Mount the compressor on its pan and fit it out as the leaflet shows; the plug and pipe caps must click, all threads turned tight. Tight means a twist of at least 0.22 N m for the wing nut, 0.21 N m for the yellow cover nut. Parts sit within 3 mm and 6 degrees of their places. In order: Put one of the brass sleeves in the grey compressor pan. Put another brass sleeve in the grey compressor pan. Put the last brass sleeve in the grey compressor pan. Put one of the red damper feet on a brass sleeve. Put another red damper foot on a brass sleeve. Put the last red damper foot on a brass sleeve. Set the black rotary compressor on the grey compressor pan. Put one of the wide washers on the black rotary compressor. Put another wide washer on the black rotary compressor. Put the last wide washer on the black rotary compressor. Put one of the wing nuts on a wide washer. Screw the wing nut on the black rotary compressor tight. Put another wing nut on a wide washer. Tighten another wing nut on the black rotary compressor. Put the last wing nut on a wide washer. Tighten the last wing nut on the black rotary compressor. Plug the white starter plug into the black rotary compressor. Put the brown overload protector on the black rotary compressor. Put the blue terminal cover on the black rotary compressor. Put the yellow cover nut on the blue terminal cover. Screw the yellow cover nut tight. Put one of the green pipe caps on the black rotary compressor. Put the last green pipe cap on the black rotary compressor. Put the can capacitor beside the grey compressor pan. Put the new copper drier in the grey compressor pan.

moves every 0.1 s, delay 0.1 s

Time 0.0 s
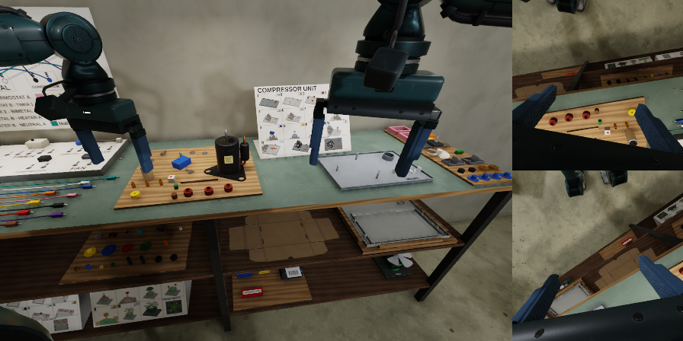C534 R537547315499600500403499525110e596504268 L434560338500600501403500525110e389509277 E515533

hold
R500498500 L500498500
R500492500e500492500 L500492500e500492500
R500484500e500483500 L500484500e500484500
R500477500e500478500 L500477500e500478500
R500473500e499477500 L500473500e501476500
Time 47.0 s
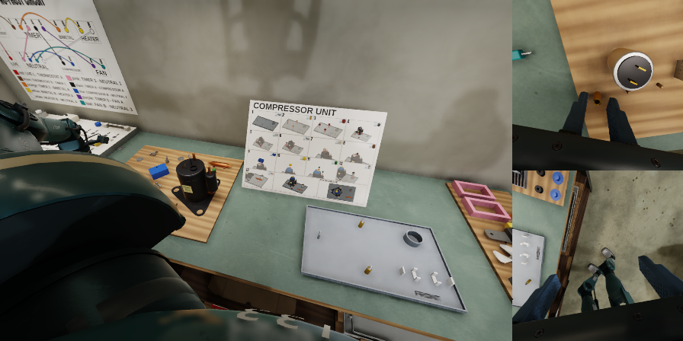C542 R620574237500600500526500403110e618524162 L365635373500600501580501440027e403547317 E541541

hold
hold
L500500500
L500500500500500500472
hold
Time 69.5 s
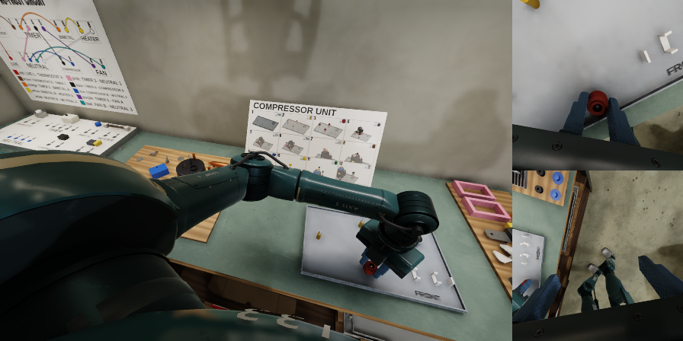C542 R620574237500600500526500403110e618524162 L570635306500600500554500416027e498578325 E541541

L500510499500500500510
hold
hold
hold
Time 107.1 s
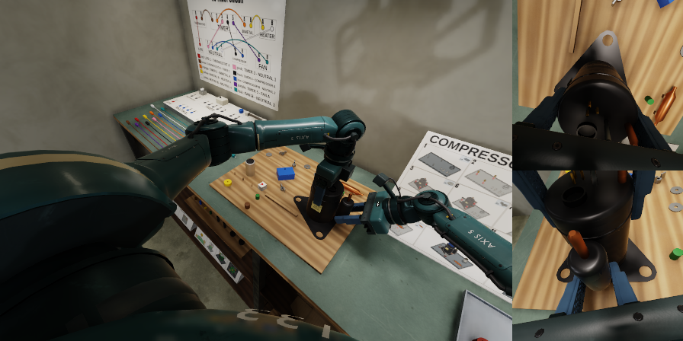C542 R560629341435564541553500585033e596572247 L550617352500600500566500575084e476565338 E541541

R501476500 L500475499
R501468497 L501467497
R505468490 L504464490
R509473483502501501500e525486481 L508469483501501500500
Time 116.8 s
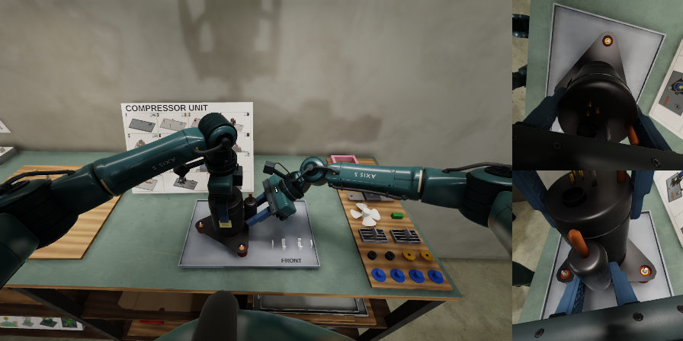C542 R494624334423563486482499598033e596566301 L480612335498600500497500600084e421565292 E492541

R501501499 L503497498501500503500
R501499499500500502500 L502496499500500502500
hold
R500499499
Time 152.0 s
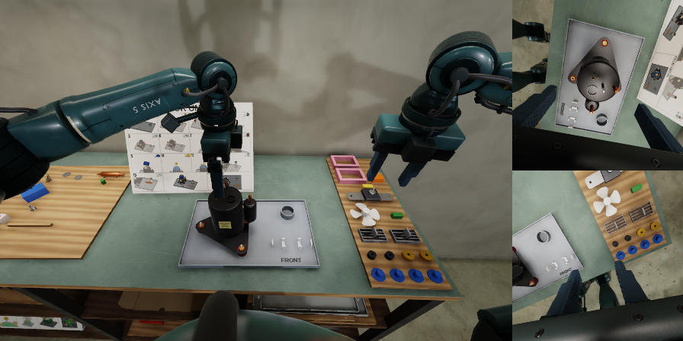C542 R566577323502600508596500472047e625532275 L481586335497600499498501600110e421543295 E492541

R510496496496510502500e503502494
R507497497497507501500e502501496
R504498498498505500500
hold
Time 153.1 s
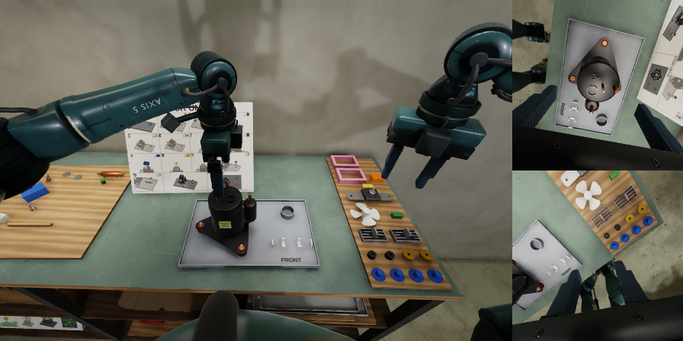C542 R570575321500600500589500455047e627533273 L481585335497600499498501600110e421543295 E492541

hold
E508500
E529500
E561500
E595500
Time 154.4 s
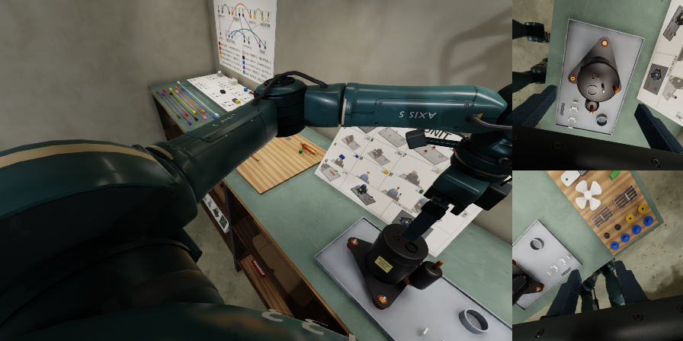C542 R620575223500600500513500401047e612533149 L581585305497600502582501558110e514543331 E548541

hold
hold
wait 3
B499502498
B498504495
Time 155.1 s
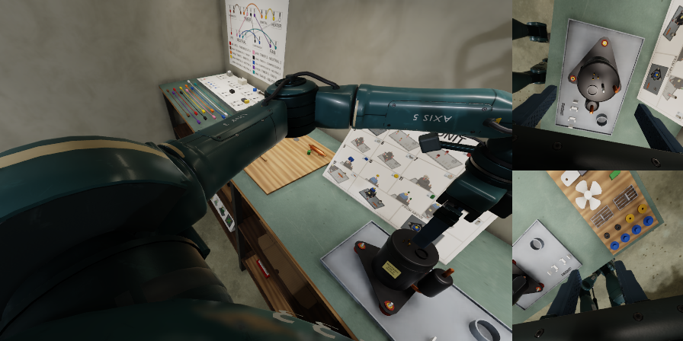C542 R620575221500600500512500401047e611533148 L582585304497600502582501557110e516543331 E548541

B497507491
B496509486
B495513482
B494516478
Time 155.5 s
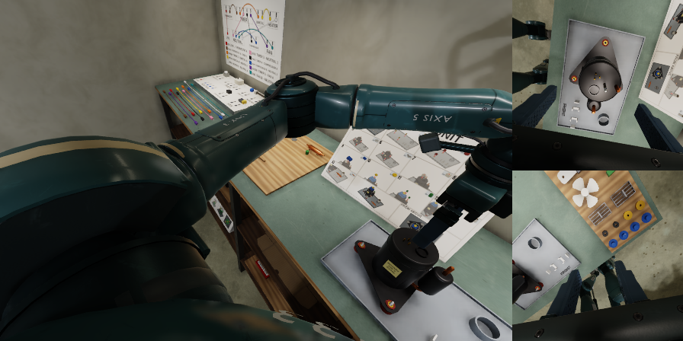C542 R620575221500600500512500401047e611533148 L582586304497600502582501557110e516543331 E548541

B493518475
B491521471
B490523467
B490526463
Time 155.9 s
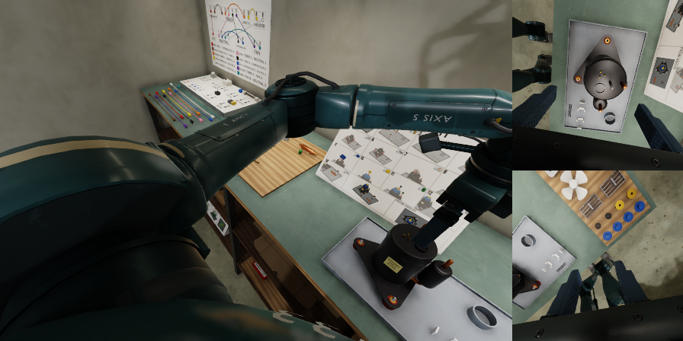C542 R620575221500600500512500401047e608533147 L582586304497600502582501557110e516543332 E548541

B489528460
B488531457
B487533455
B487535452
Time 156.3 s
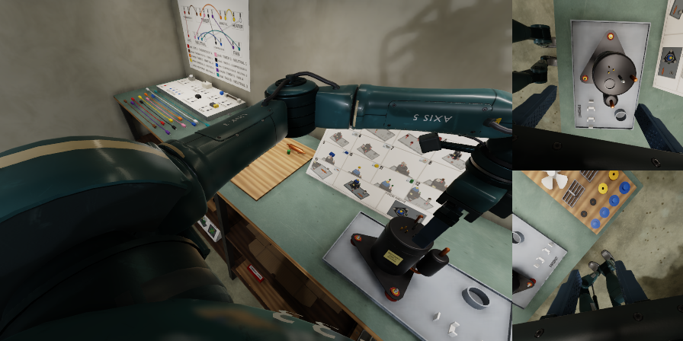C542 R620575221500600500512500401047e608533147 L582586304497600502582501557110e516543332 E548541

B486536450
B486537447
B485538446
B485540444
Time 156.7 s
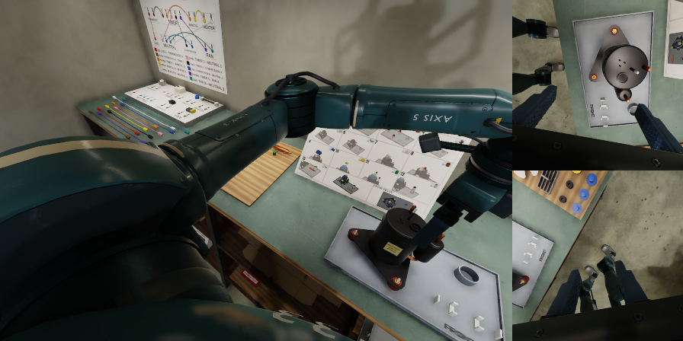C542 R620575221500600500512500401047e611533148 L582585304497600502582501557110e516543331 E548541

B484541443
B484542443
B484542442
B485542442
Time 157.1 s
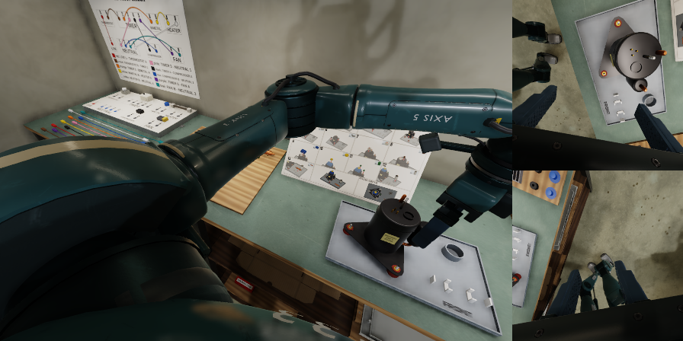C542 R620575221500600500512500401047e607533146 L582585304497600502582501557110e516543332 E548541

B485542441
B484542441
B484541442
B484540444
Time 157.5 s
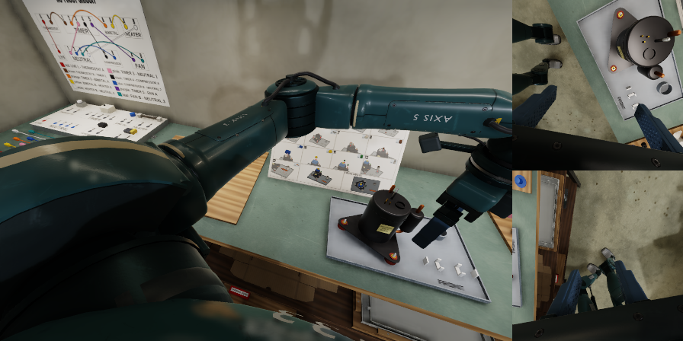C542 R620575221500600500512500401047e607533146 L582585304497600502582501557110e516543332 E548541

B485540445
B485539446
B486537448
B486535450
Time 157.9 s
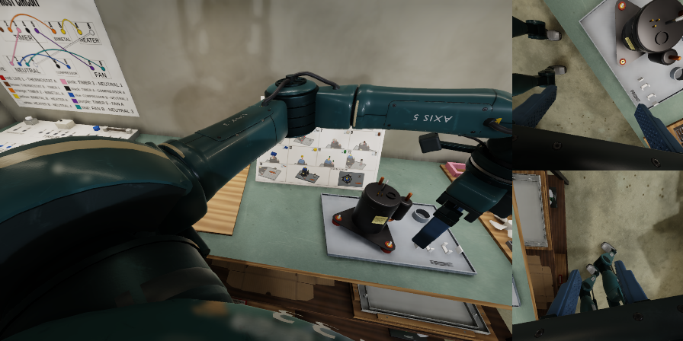C542 R620575221500600500512500401047e611533148 L582585304497600502582501557110e516543331 E548541

L501500500 B487534452
B487533455
B488531458
B489528461
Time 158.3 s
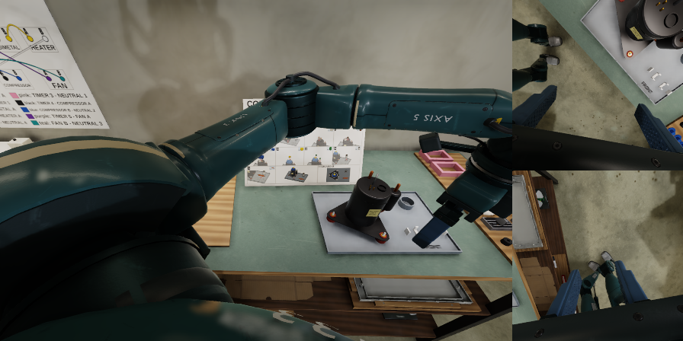C542 R620575221500600500512500401047e611533148 L582585304497600502582501557110e516543331 E548541

R500500500 B490525464
B491523467
B492521471
B493518475
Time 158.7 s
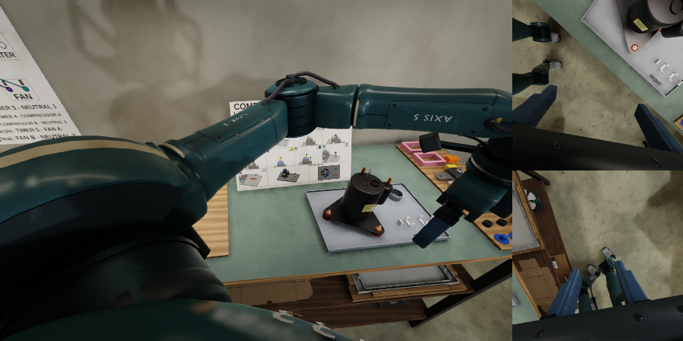C542 R620575221500600500512500401047e611533148 L582585304497600502582501557110e516543331 E548541

B493515479
B494512483
B496509487
B498506491
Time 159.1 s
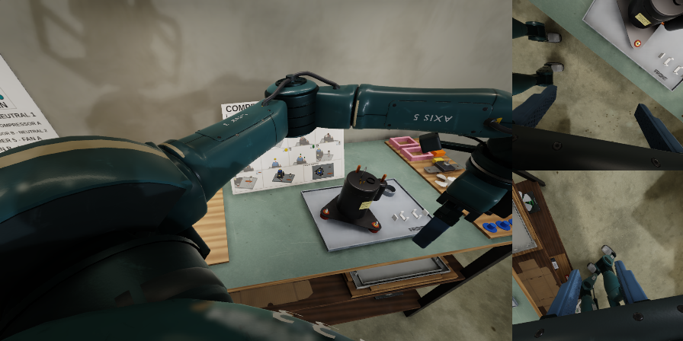C542 R620575221500600500512500401047e610533147 L582585304497600502582501557110e516543331 E548541

B499503495
hold
hold
hold
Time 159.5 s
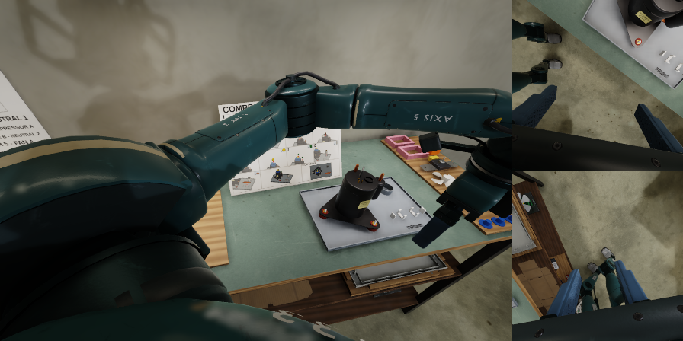C542 R620575221500600500512500401047e611533148 L582585304497600502582501557110e516543331 E548541

hold
L499491501
L496483501500501500500e497485502
L488484505500504500500e488481508
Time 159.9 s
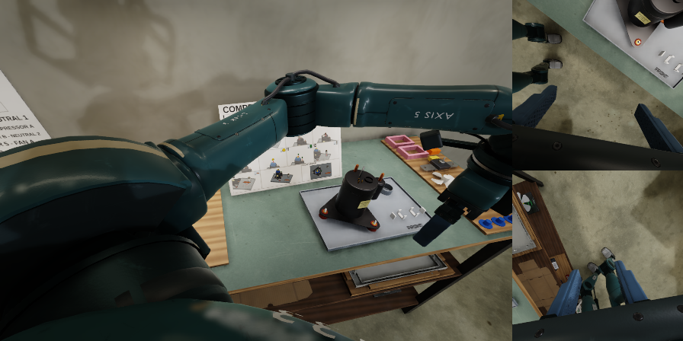C542 R620575221500600500512500401047e611533148 L581582304497600502583501556110e515540332 E548541

L478493510500508500460
L464500516500512500460
L454504520500516500460
L449506521500518500460
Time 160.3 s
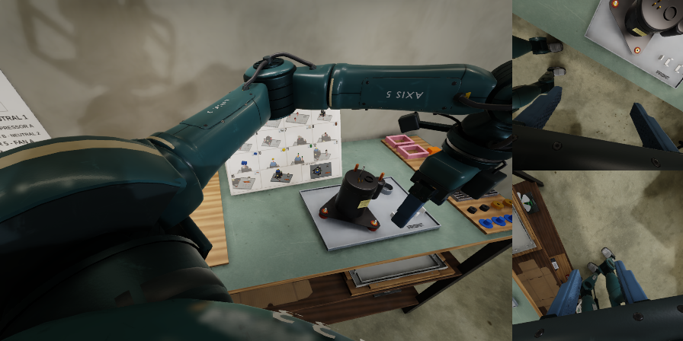C542 R620574221500600500512500401047e611533148 L568580310498600503591500542087e502538340 E548541

L449506521499518501460
L449506522499518501464
L449507522500518501500
L448507522500518500500
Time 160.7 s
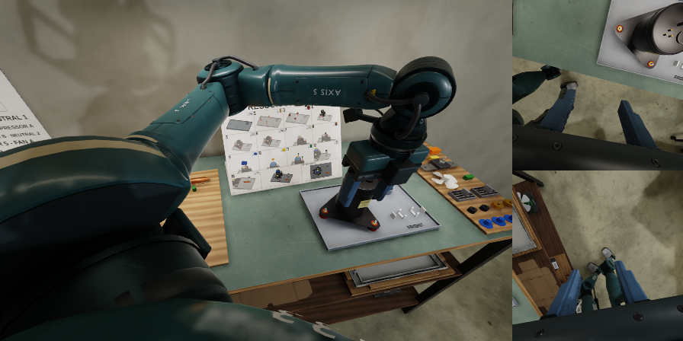C542 R620574221500600500512500401047e611533148 L546583318499600502599501517051e480541347 E548541

L449506521500518500500
L449506521500517501500
L449507521500517501500
L449508522499518501500
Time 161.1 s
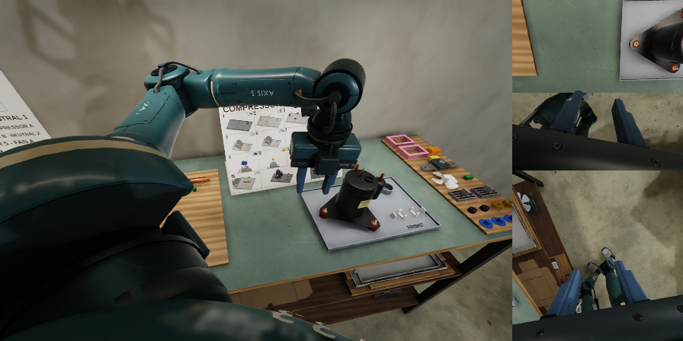C542 R620574221500600500512500401047e611533148 L527585326500600503600500495042e461543348 E548541

L449509522499518501500
L450509521500517501500
L450510521500517501500
L450510521500518501500
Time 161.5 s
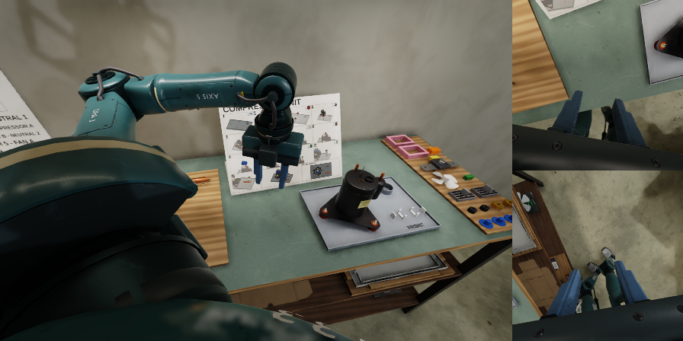C542 R620574221500600500512500401047e611533148 L506589334500600502595501470042e435544341 E548541

L450511521500518501500
L450512521500518500500
L450512521500518500500
L450513521500518501500e467493464
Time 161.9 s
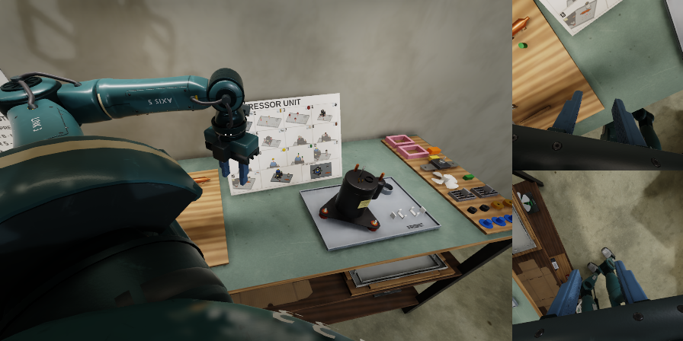C542 R620574221500600500512500401047e611533148 L484594343501600502584500446042e414542327 E548541

L451514521500518501500e473496466
L451514521500518500500e477497467
L451515521500518500500
L451516521500518501500
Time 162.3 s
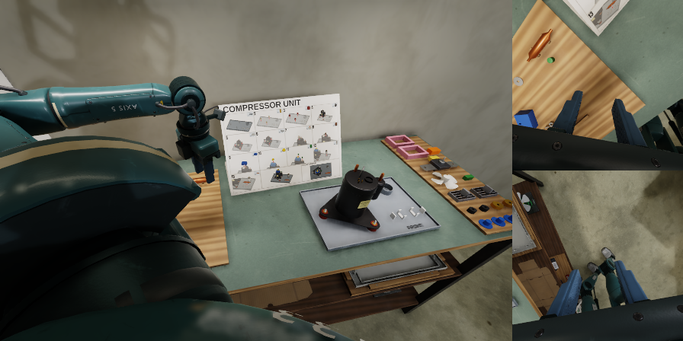C542 R620575221500600500512500401047e611533148 L461601352501600501565500424042e400539309 E548541

L451517520500518501500
L451516521500517501500e491498482
L451516521500517501500e495501489
L452517520500518501500e497501493
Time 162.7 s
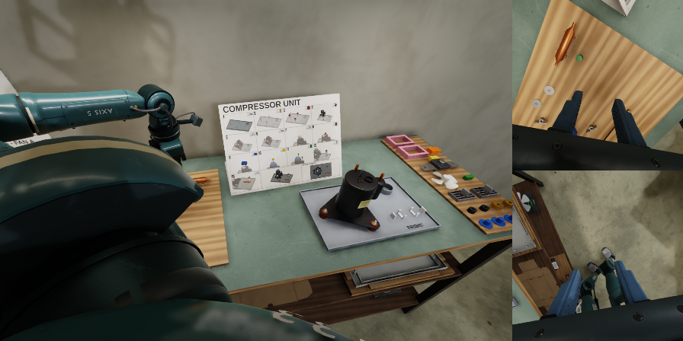C542 R620575221500600500512500401047e611533148 L440608361500600501545501411042e396538302 E548541

L452517520500518500500e498502496
L452518520500517500500
L452517521500517500500
L452517521500517501500
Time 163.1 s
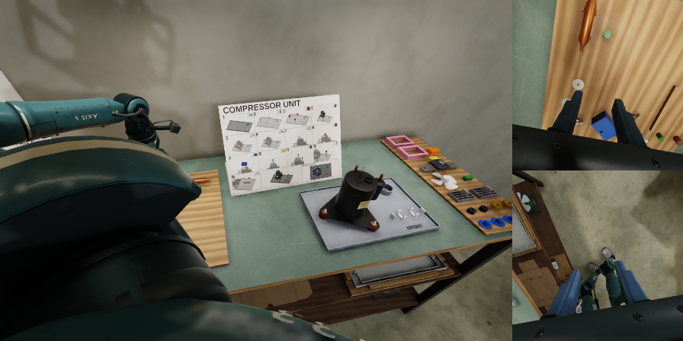C542 R620575221500600500512500401047e611533148 L419616369501600500521500402042e396539301 E548541

L454516520501517501500e503507507
L462515516501514501500
L473514511500510501500
L486515506500506501500
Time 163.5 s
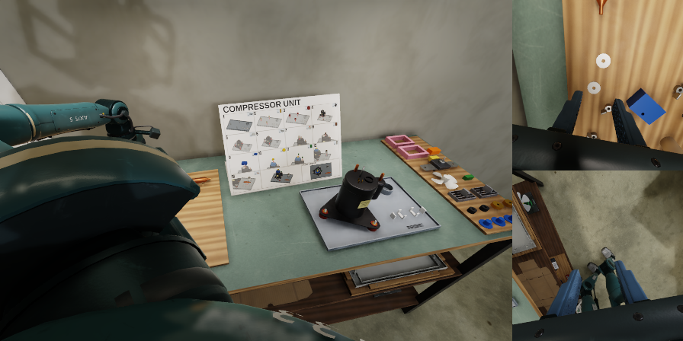C542 R620575221500600500512500401047e611533148 L403622375500600500501500400042e398541305 E548541

L495516503
L499511501
hold
hold
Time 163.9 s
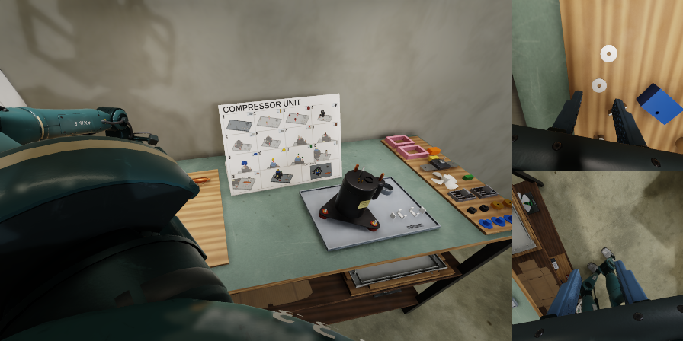C542 R620575221500600500512500401047e611533148 L401627376499600501499501400042e399542307 E548541

hold
L501507500500500499500
L503515499
L504522499
Re500499500 L504524499500500499500e504507507
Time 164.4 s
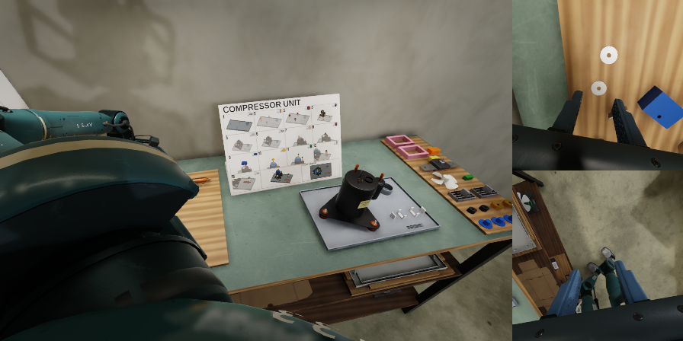C542 R620575221500600500512500401047e611533148 L402631376500600501499501400042e400543309 E548541

L503520499e504508508
L502515500e504505507
L500508500e502502503
hold
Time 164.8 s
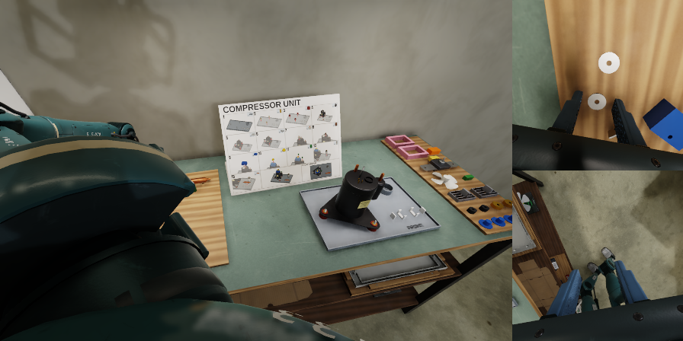C542 R620575221500600500512500401047e611533148 L403639375501600500499500400042e401545311 E548541

hold
L500501500500500500460
L500501500500500500460
L500501500500500500460
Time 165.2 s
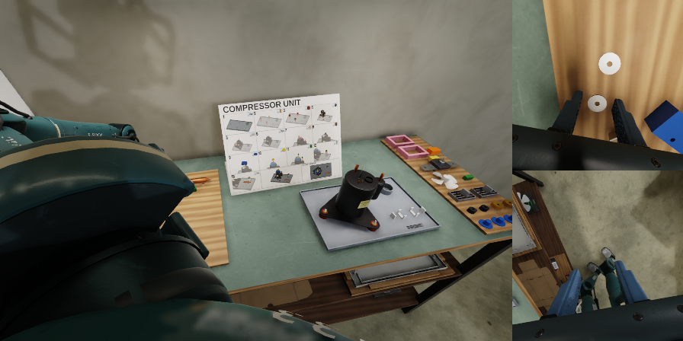C542 R620575221500600500512500401047e611533148 L403639375501600501499501400040e401545311 E548541

hold
hold
hold
hold
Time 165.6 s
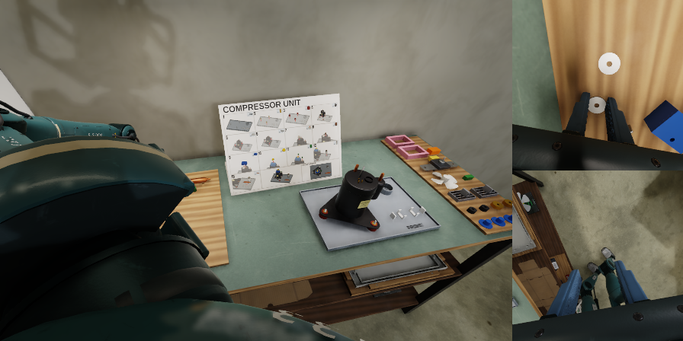C542 R620575221500600500512500401047e611533148 L403639375501600500499500400023e401545311 E548541

hold
L503492499
L509484498500501500500
L520482495500503501500
L532484492500505501500
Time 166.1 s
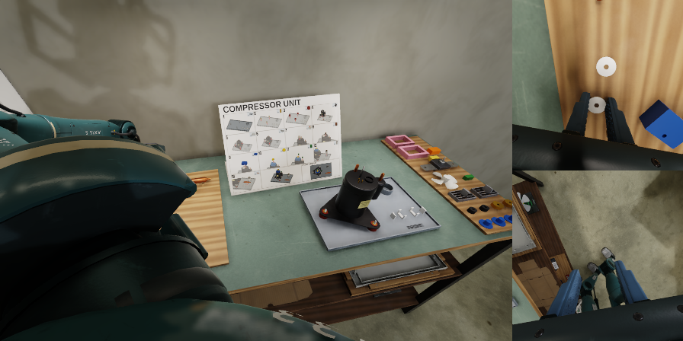C542 R620575221500600500512500401047e611533148 L407634374500600501497501400023e400543309 E548541

L543483490500506501500
L549481489500506501500e499496498
L551480488500506501500e500499500
L551480489500506501500
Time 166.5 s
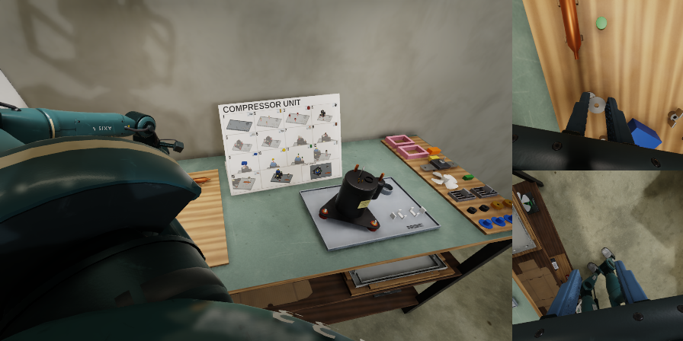C542 R620575221500600500512500401047e611533148 L427626370498600501488501401023e399541308 E548541

L551480489500507501500
L550480488500507502500
L551480488500506501500
L551480488500506501500
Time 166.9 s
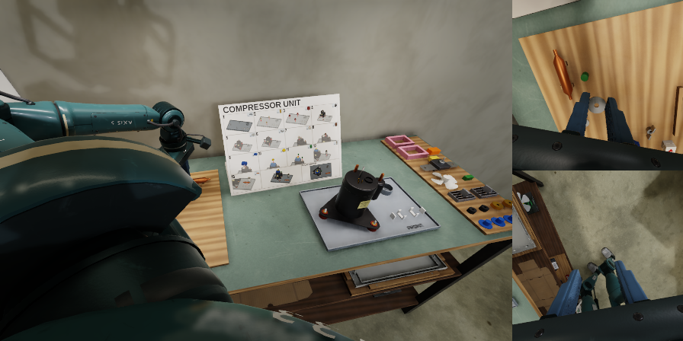C542 R620575221500600500512500401047e611533148 L448617366496600502479501402023e402541313 E548541

L551481488500507501500
L551481488500507502500
L552482488500507502500
L552483489500507501500
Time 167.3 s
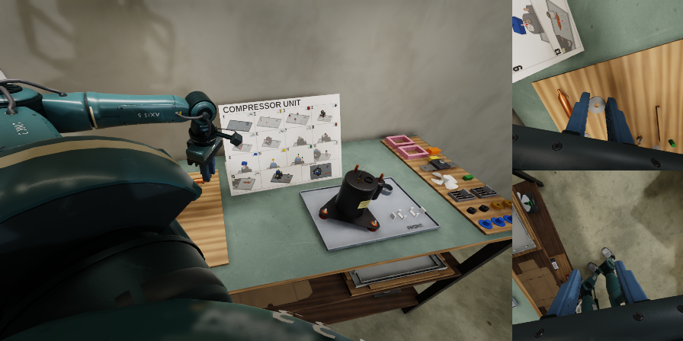C542 R620575221500600500512500401047e611533148 L467610362494600502471501404023e407542320 E548541

L552484489500507501500
L552484488500506501500
L553485488501506501500
L553486488501507501500e543501528
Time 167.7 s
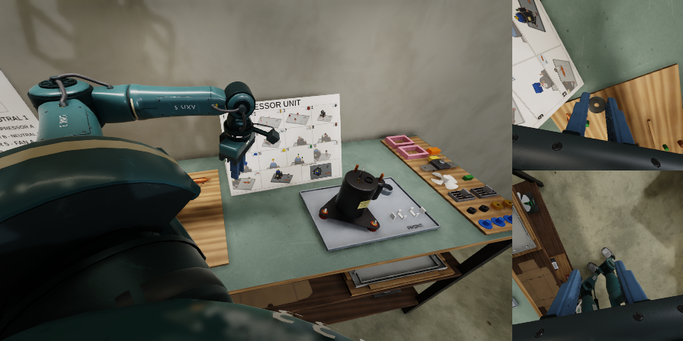C542 R620575221500600500512500401047e611533148 L492603357492600504460500408023e425544336 E548541

L553487488500507501500e547498526
L553488488500507501500e550497522
L553489488501507501500e552498519
L553489488501507501500e554497514
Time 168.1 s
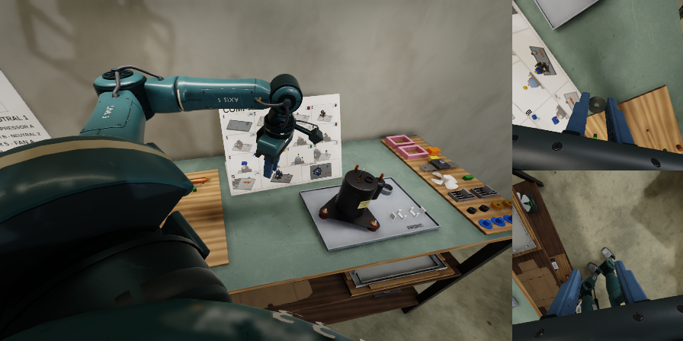C542 R620575221500600500512500401047e611533148 L515597352491599505451500413023e445543345 E548541

L554490488501506501500e556496510
L554491488501506501500
L554492488501507501500
L554492488501507501500
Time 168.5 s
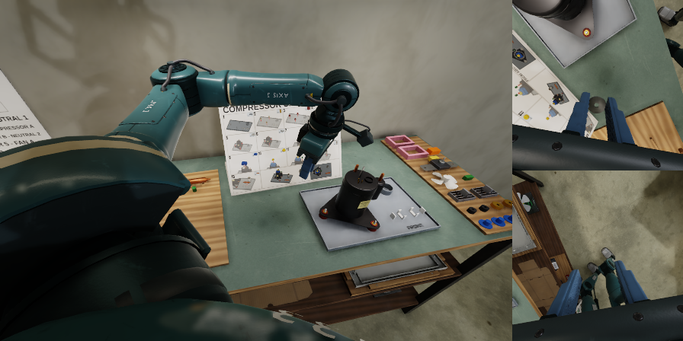C542 R620575221500600500512500401047e611533148 L538593347489599507443499418023e469542348 E548541

L554493488501507501500
L554493488501507500500
L555493488501507500500
L554494488502508501500
